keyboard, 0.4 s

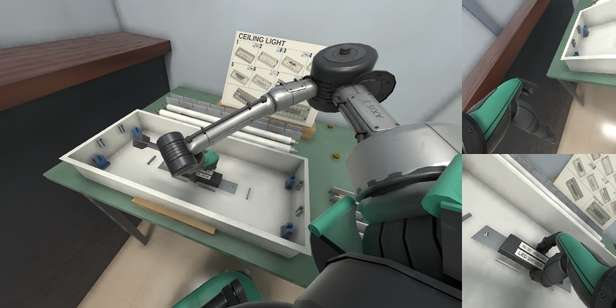R -64 403 298, -3 100 0, 32 1 95, 34, tips 14 21 124, 24 70 125, 7 70 125, -10 43 56, -22 42 51. L -443 286 93, 0 100 0, 52 0 -85, 96, tips 15 12 123, 21 -106 124, 4 -106 125, -13 -107 122, -28 -104 102. Base. Head -32 37. Camera 427, 7 72 70, 100 -9 0

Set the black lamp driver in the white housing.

R> f2 s1 x13 thumb -2 -31 9 index 2 15 4 middle 1 14 5
